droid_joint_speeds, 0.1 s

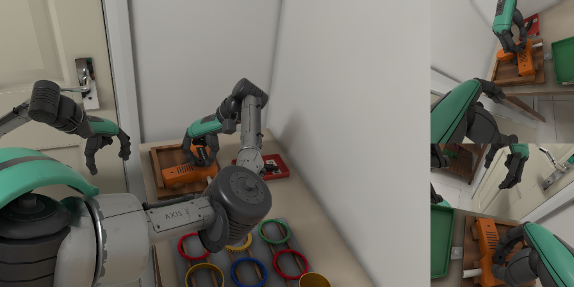R joints 76 27 -63 60 101 -87 -76, 565 -103 61, -2 0 -100, -26 97 0, 21, tips 15 29 124, 24 65 125, 6 66 125, -10 40 66, -22 39 60. L joints 41 30 -47 135 22 -103 51, 407 49 93, 0 0 -100, -98 18 0, 66, tips 15 -6 124, 24 -88 125, 7 -87 125, -10 -40 66, -21 -39 59. Torso joints 233. Base. Camera -71 -519 659, 70 41 -58, 53 -85 3

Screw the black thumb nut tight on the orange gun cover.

[-0.05, 0.09, 0.02, 0.16, -0.03, 0.14, 0.23, 0.96, 0.002, -0.014, 0.007, 0.000, 0.000, 0.000, 0.000, 0.000, 0.000, 0.000, 0.000, 0.000, 0.000, 0.000, 0.000, 0.00, 0.00, 0.00, 0.01, 0.00, 0.00, 0.00, 0.31, 0.000, 0.000, 0.000, 0.000, 0.000, 0.000, 0.000, 0.000, 0.000, 0.000, 0.000, 0.000, 0.000, 0.000, 0.000, 0.000, 0.000, 0.000, 0.00]
